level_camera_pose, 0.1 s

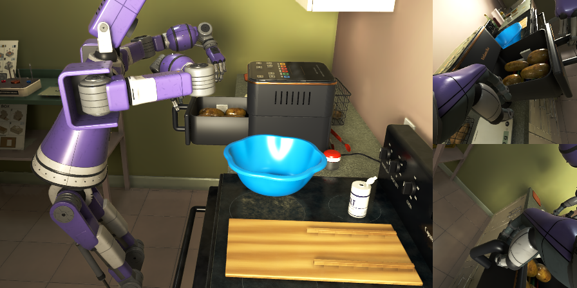R -159 552 1594, 26 97 -1, 7 -1 100, 23, tips 16 28 124, 24 66 125, 6 65 126, -10 40 66. L 0 488 1791, 11 99 -5, -43 9 90, 17, tips 15 -31 124, 24 -63 125, 7 -63 125, -10 -40 66. Base. Camera 693, 0 41 91, 100 0 0
R460638648526597499507499600023t500500500i500500500m500500500r500500500 L500622698511599495457509590017t500500500i500500500m500500500r500500500 B500500500

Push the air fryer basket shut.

R460638648526597499507499600015t499504500i500496500m500494500 Lt499500500m500499500r500499499
